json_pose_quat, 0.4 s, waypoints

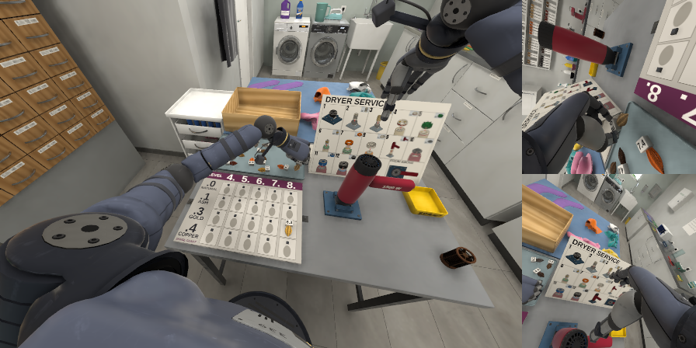R 623 -48 341, 0 0 -100, 100 0 0, 96, tips 15 -12 123, 21 106 124, 4 106 125, -13 107 122, -28 104 102. L 630 127 60, 51 -7 -86, 5 100 -5, 9, tips 15 -29 124, 16 -63 125, 7 -43 71, -10 -40 63, -21 -39 57. Base. Head 27 49. Camera 120 36 548, 58 30 -75, 46 -89 0
{"right": {"position": [0.623, -0.048, 0.341], "rotation": [0.001, -0.707, -0.707, 0.000], "gripper": 0.096, "thumb": [0.015, -0.012, 0.123], "index": [0.021, 0.106, 0.124], "middle": [0.004, 0.106, 0.125], "ring": [-0.013, 0.107, 0.122], "little": [-0.028, 0.104, 0.102]}, "left": {"position": [0.630, 0.127, 0.060], "rotation": [0.264, 0.019, 0.964, -0.032], "gripper": 0.009, "thumb": [0.015, -0.029, 0.124], "index": [0.016, -0.063, 0.125], "middle": [0.007, -0.043, 0.071], "ring": [-0.010, -0.040, 0.063], "little": [-0.021, -0.039, 0.057]}, "base": [0.000, 0.000, 0.000], "head": [0.480, 0.851]}

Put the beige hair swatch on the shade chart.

{"right": {"position": [0.622, -0.047, 0.341], "rotation": [0.000, -0.707, -0.707, 0.000]}, "left": {"position": [0.527, 0.113, 0.061], "rotation": [0.265, -0.121, 0.957, 0.003], "gripper": 0.000, "thumb": [0.016, -0.041, 0.121], "index": [0.017, -0.052, 0.122], "middle": [0.007, -0.043, 0.066], "ring": [-0.010, -0.040, 0.060], "little": [-0.020, -0.040, 0.054]}, "head": [0.480, 0.850]}
